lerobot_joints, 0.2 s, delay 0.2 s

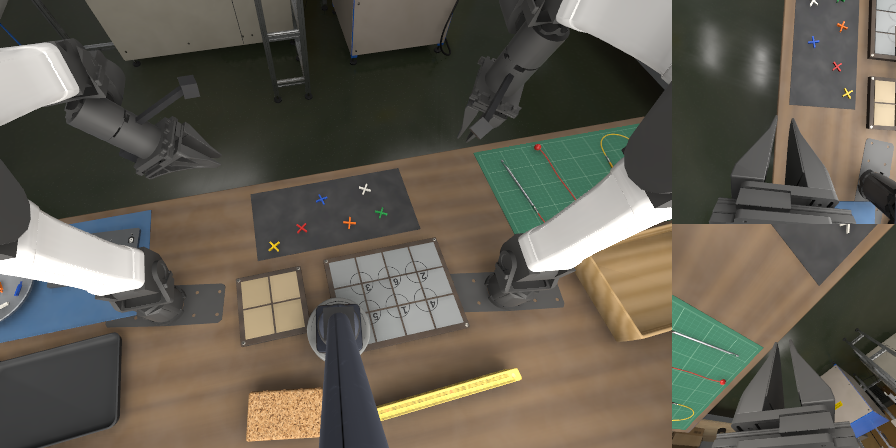R joints 2 -1 107 66 83 28, 322 -248 116, 14 13 -98, 42 89 18, 15. L joints -10 -8 126 64 58 83, 294 210 109, 6 -53 -85, -100 -6 -3, 18. Camera -78 7 571, 45 -2 -89, -4 -100 0
{"right_j1.pos": 2.1, "right_j2.pos": -1.1, "right_j3.pos": 107.1, "right_j4.pos": 65.6, "right_j5.pos": 82.7, "right_j6.pos": 28.0, "right_grip.pos": 20, "left_j1.pos": -9.5, "left_j2.pos": -7.7, "left_j3.pos": 126.1, "left_j4.pos": 63.9, "left_j5.pos": 57.8, "left_j6.pos": 82.7, "left_grip.pos": 23}

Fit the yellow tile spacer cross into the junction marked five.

{"right_j1.pos": 6.9, "right_j2.pos": 12.8, "right_j3.pos": 97.5, "right_j4.pos": 77.0, "right_j5.pos": 84.5, "right_j6.pos": 26.3, "right_grip.pos": 20, "left_j1.pos": 10.7, "left_j2.pos": -7.0, "left_j3.pos": 124.4, "left_j4.pos": 65.2, "left_j5.pos": 65.3, "left_j6.pos": 82.7, "left_grip.pos": 23}
